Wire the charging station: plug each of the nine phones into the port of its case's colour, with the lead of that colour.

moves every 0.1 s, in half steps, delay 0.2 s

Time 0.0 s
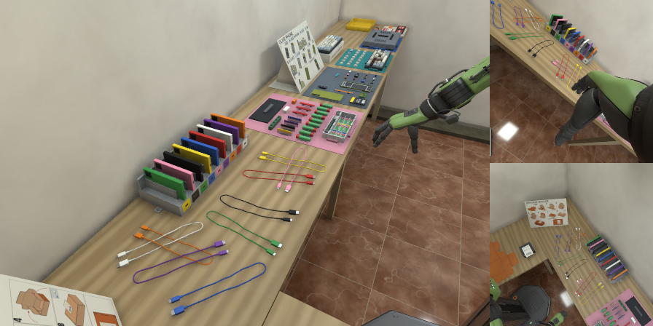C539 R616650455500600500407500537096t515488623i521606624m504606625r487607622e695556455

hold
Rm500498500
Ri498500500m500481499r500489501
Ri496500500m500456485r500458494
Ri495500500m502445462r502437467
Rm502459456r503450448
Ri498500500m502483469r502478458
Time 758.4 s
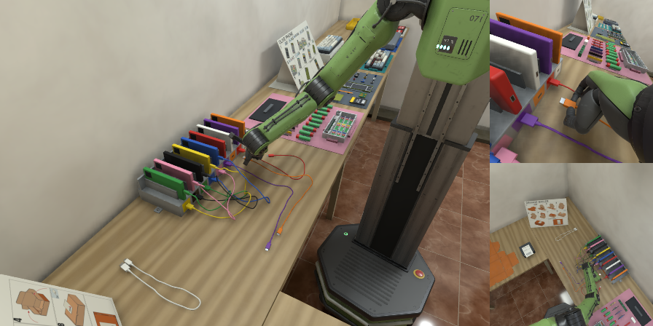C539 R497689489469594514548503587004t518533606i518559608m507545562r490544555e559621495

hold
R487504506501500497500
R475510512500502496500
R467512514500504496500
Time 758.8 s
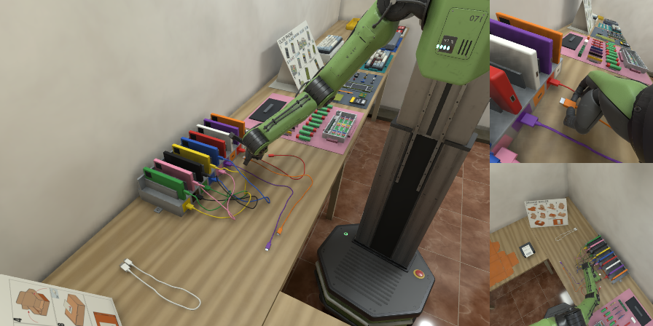C539 R497689489469594514548503587004t518533606i518559608m507545562r490544555e558621495

R468512516500504496500
R472506516
R477502513499500498500
R485500510
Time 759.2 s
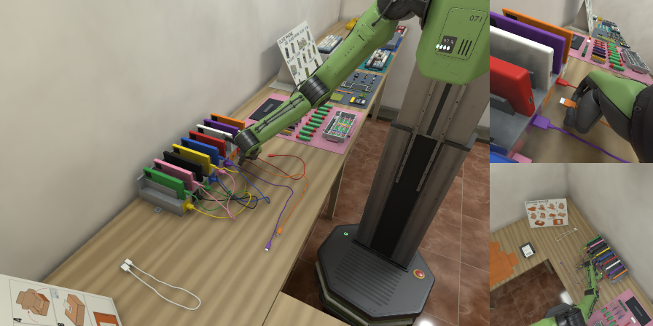C539 R491692492473595515551501586004t518533606i518559608m507545562r490544555e552617490

R487500506
R491500504
R493498503500502500500
R495498503
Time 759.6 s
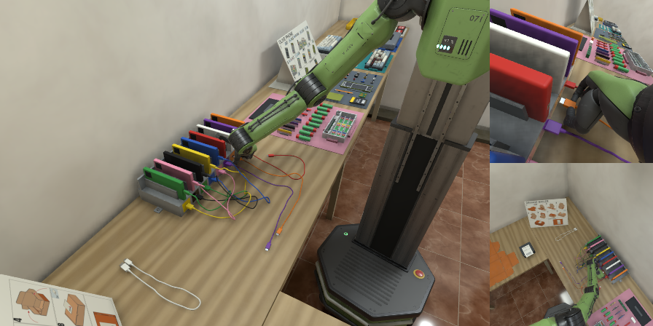C539 R488692494473595514550502586004t518533606i518559608m507545562r490544555e550616488

hold
R496500502t500509496i502490495
Rt501511495i503488494
R496500502t501513493i502487492
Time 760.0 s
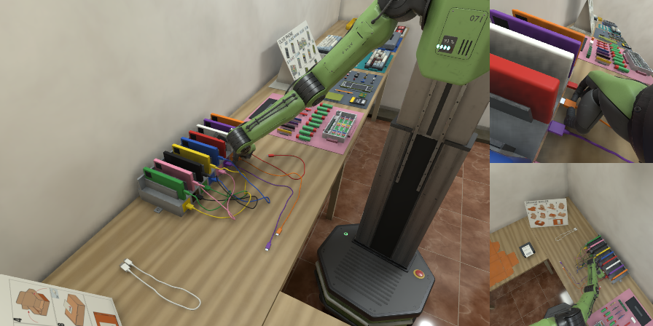C539 R487692494473595514551502586004t518533606i518559608m507545562r490544555e549615488

Rt502514492i501485491
Rt502516492i497484490
Rt503517491i495483489
Ri500482488
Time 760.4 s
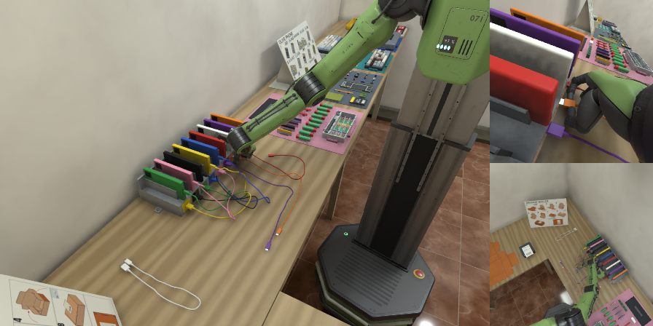C539 R487692495473595514552502586002t516534606i525558608m507545562r490544555e549615487

Rt505517490
Ri504482489
Rt504515492i503484491
R499500503t504518490i504482489
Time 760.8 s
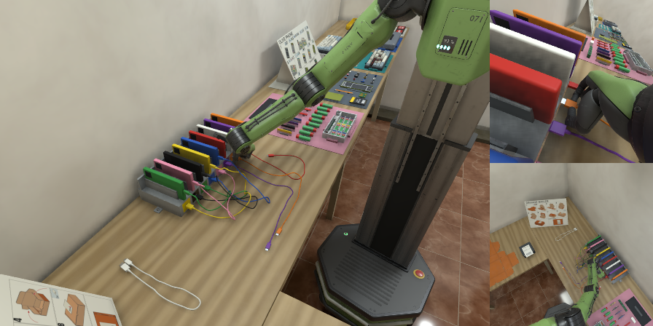C539 R487692495473595514551502586003t516534606i518558608m507545562r490544555e549615488

R497500504t505521487i505480486
R495500503499502498500t505523485i505478484
R493500503
Ri505478485
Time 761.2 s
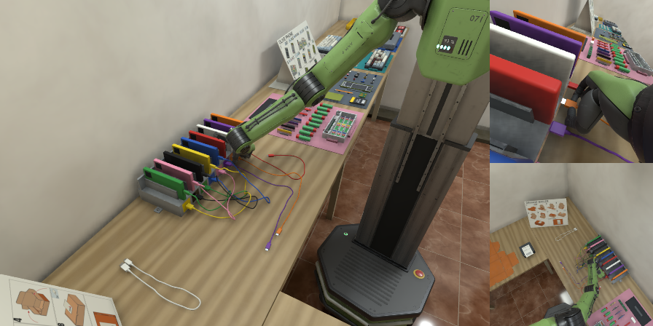C539 R486692495473595514551502586003t516534606i518558608m507545562r490544555e548615487

hold
hold
hold
hold
hold
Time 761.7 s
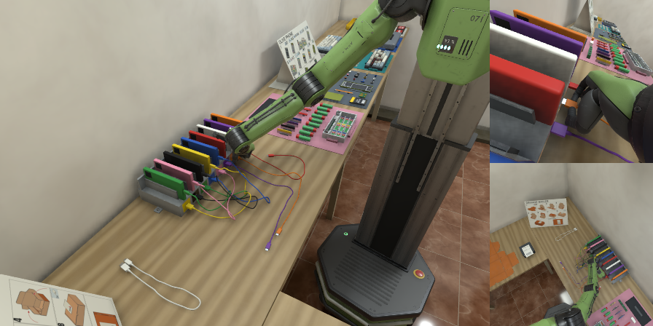C539 R486692495474595514552501586002t516534606i518558607m507545562r490544555e548614487

hold
R493500503500502500500
R489500505
R487500506499504498500
R487500506
R487500506
hold
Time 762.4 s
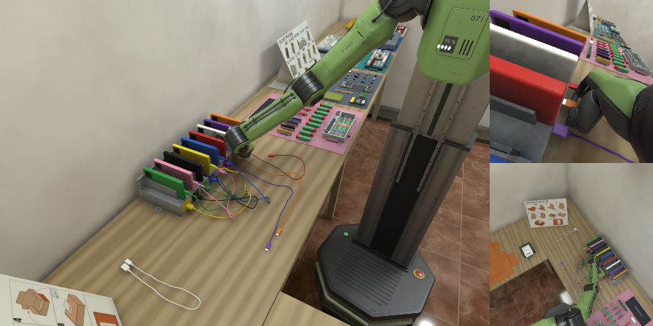C539 R486692495475596515553501585002t515535606i518559608m507545562r490544555e546613485

hold
hold
hold
R485500505498502501500
R483500506497504499500
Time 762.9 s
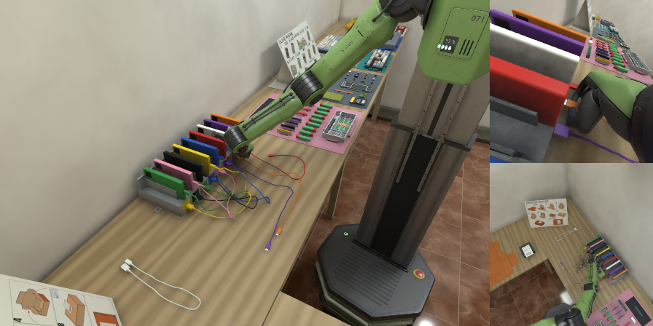C539 R486692495475596514553501584002t515535606i518559608m507545562r490544555e546613485

R479500508t508522486i505478485
R478498509497502499500t506522486
R478498510
R477498511497500499500
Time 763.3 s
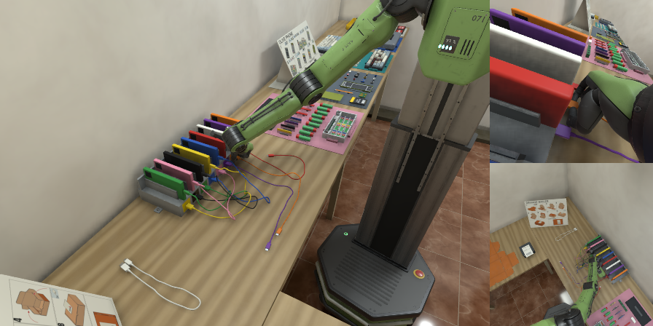C539 R485692496475596514555502583002t513535605i518559608m507545562r490544555e544611483

R477500511
R478500510497500499500
hold
R480500510
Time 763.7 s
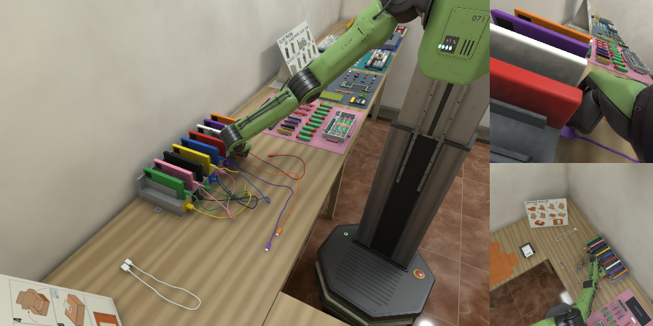C539 R484692496476596513556502583002t512536605i518559608m507545562r490544555e542609482

R480500510
hold
hold
R491500504500500500500t505511494i503487493
R500500500502500499500t501500500i500499500
